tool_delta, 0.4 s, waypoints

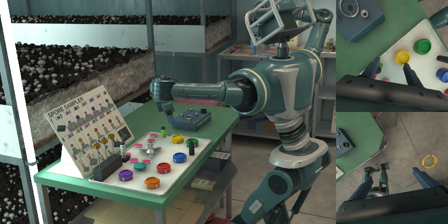R 454 446 2135, 0 100 0, 72 0 70, 110. L -22 707 1820, 21 98 5, 20 0 -98, 65. Base. Camera 1653, -2 34 94, 100 6 0

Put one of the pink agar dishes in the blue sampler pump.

R500500500 L434503493508507468491 B500500500
